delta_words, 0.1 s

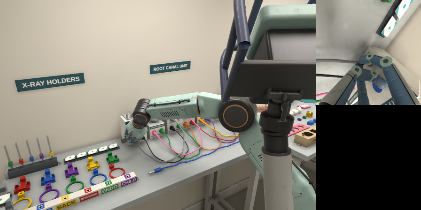R -129 509 886, -27 79 54, -37 -61 70, 30, tips 0 28 101, 7 -18 134, -12 -18 136. Base. Camera 553, -1 36 93, 100 2 0

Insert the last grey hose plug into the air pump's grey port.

R down 3 near 1 tipaway 1 close 17i497505503m501503502 B500500500
